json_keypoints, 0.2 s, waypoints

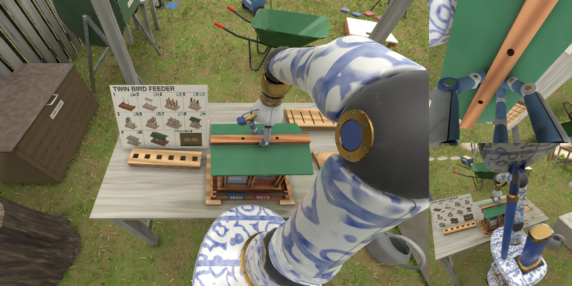R 410 1 1095, 1 -1 -100, 100 0 1, 16, tips 0 -36 146, 6 3 145, -4 4 145. Base. Head 0 54. Camera 13 151 1593, 59 0 -81, 0 -100 0
{"arm": {"points": [408.4, 1.7, 1214.7, 391.6, 1.1, 1094.5, 427.7, 1.0, 1094.9], "thumb": [0.0, -36.2, 146.0], "index": [5.7, 3.4, 145.2], "middle": [-4.0, 3.6, 145.4]}, "base": [0.0, 0.0, 0.000], "head": [0.000, 0.943]}

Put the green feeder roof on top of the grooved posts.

{"arm": {"points": [408.5, 2.8, 1209.4, 385.6, 3.5, 1089.2, 433.8, 2.9, 1089.7], "thumb": [0.0, -5.5, 133.1], "index": [-25.3, -14.8, 116.1], "middle": [27.5, -15.6, 114.7]}, "base": [0.1, 0.2, 0.000], "head": [0.002, 0.943]}
